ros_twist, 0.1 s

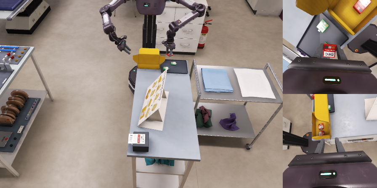R 558 -174 1038, -9 64 -76, 99 -1 -12, 35. L 449 197 944, 16 -1 -99, -81 -57 -13, 43. Base. Camera 2145 5 2181, -68 -3 -73, -5 100 1

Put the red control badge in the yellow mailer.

right_twist: {linear: {x: 0.002, y: -0.003, z: -0.001}, angular: {x: 0.00, y: 0.00, z: 0.00}}
right_gripper: {position: 0.035}
left_twist: {linear: {x: -0.050, y: -0.166, z: 0.025}, angular: {x: 0.10, y: -0.08, z: -0.71}}
left_gripper: {position: 0.039}
cmd_vel: {linear: {x: 0.000, y: 0.000}, angular: {z: 0.00}}
